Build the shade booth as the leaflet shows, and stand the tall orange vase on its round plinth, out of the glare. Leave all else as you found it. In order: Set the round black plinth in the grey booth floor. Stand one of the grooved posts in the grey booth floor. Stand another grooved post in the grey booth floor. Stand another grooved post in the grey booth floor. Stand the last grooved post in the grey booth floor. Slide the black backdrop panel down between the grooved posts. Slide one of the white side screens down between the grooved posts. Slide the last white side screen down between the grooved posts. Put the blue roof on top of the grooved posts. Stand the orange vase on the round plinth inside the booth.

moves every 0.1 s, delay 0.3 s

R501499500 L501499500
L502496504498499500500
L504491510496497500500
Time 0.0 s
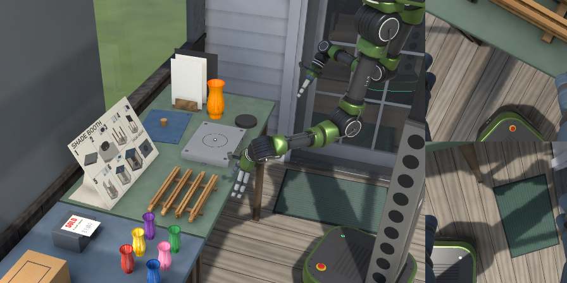C533 R620804838473593525545489588126t500425646i512574647m488574647e692745768 L525804636462592498495500600126t500575645i512426647m488426647e626746654

L506484520491494500500
L509477529487490500500
L511471536485488501500
L512468539484488502500
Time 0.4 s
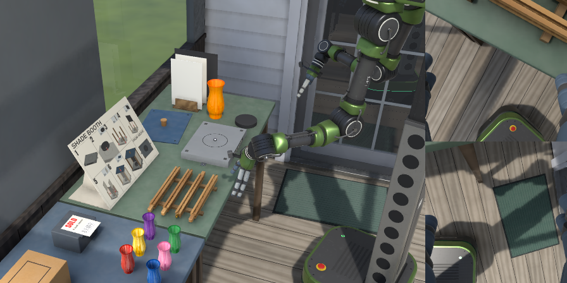C533 R620804838473593525545489588126t500425646i512574647m488574647e692745768 L525803638462592495493502600126t500575645i512426647m488426647e627746655

L511470535485489502500
L509476528488491501500
L506484518492494501500
L503491510
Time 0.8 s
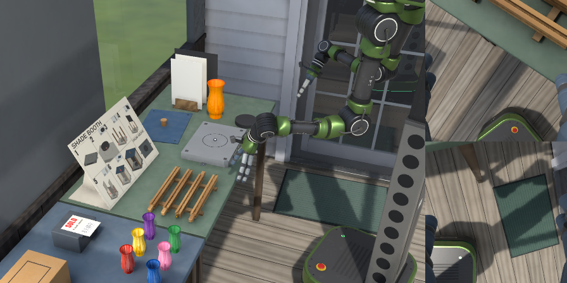C533 R620804838473593525546489588126t500425646i512574647m488574647e692745768 L528794648463590476482518597126t500575645i512426647m488426647e636747659

hold
hold
hold
hold
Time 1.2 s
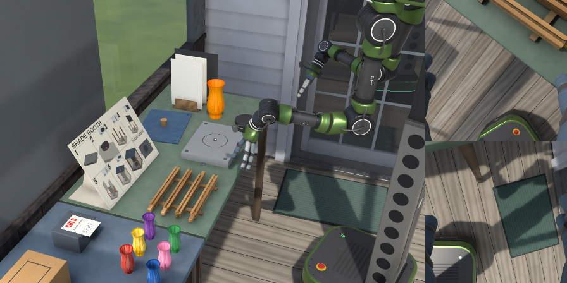C533 R620804838473593525545489588126t500425646i512574647m488574647e692745768 L530789654465587466475527593126t500575645i512426647m488426647e640747660

hold
hold
L502499498
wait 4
B501501500
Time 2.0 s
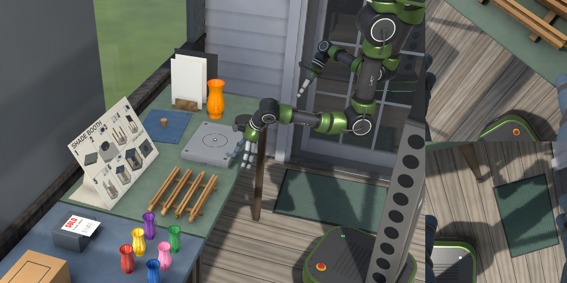C533 R620804838473593525545489588126t500425646i512574647m488574647e692745768 L530789654464587465475527593126t500575645i512426647m488426647e640747660

B504506502
B510516504
L499501499 B517528507
B524539509
B529547511
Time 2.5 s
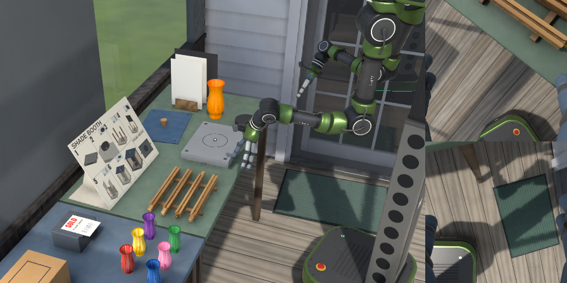C533 R620804838473593525545489588126t500425646i512574647m488574647e691745768 L530789654464587465475527593126t500575645i512426647m488426647e639747660

B533553513
R499500499 B535556514
B535557514
B534555513
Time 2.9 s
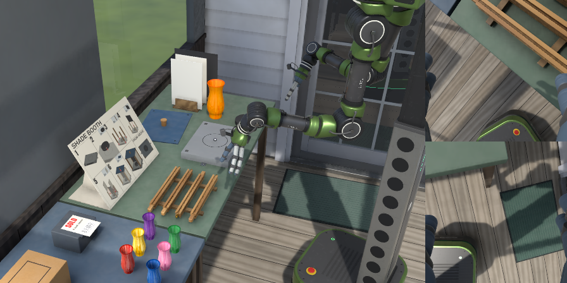C533 R601804829472593524543489590126t500425646i512574647m488574647e674745761 L515789643465587464473527592126t500575645i512426647m488426647e624747652

B532551513
B528545511
B523537509
B517527507
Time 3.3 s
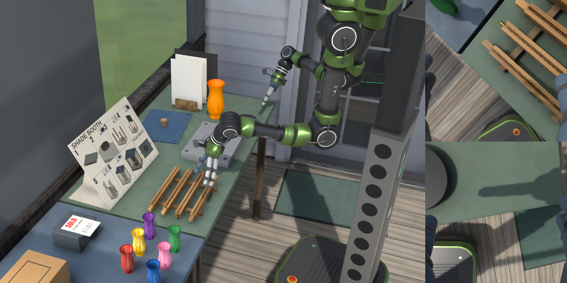C533 R569804814472593524540489591126t500425646i512574647m488574647e646745749 L491789625467587463469527591126t500575645i512426647m488426647e601747638

B510515505
hold
hold
hold
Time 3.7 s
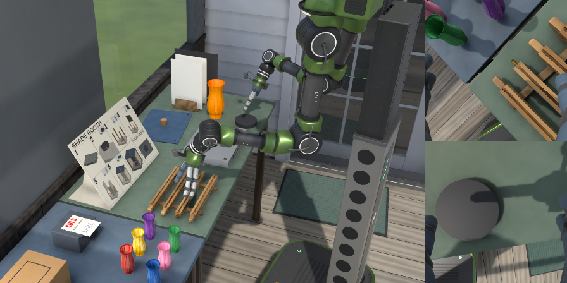C533 R548804803471593523537489592126t500425646i512574647m488574647e627745740 L475790611468587463466527590126t500575645i512426647m488426647e585747628

hold
hold
hold
hold
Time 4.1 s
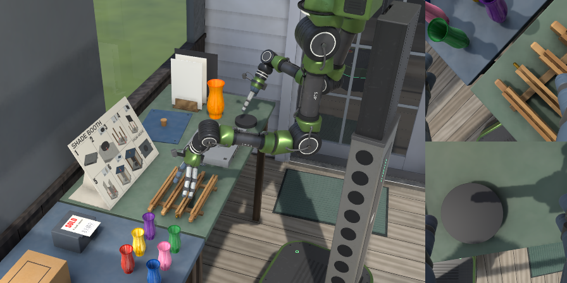C533 R548804803471593523537489592126t500425646i512574647m488574647e626745740 L476789611468587462466527590126t500575645i512426647m488426647e585747628

hold
hold
hold
hold
